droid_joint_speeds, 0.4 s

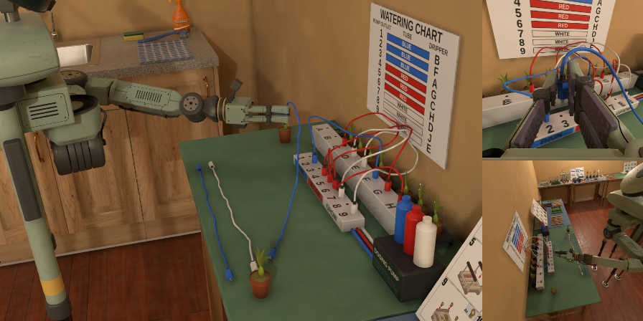R joints -88 95 96 130 49 -7 37, 760 3 189, 80 -59 -4, -59 -80 6, 11. Torso joints 600. Base. Camera 134 -1215 720, 34 83 -44, 91 -41 -6

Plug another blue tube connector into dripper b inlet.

[0.35, 0.25, 0.54, 0.02, -0.57, -1.13, 0.44, 1.00, 0.006, 0.000, 0.000, 0.000]
